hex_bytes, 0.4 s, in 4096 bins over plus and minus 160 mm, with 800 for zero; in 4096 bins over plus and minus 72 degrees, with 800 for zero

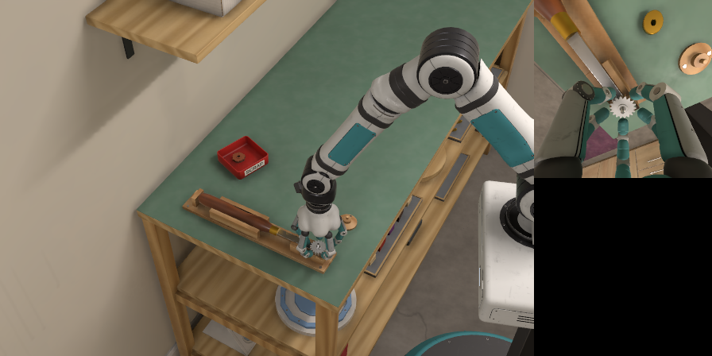R 64 1335 1030, 0 100 0, 88 0 -47, 46, tips 0 -31 146, 28 -10 146, 19 26 147, -18 25 147, -29 -10 147. Base. Camera 1393, -3 73 69, 100 5 0

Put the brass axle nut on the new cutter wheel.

95571661380380386DB4A80080080080B80280D8008008008008008007F6801801800800800
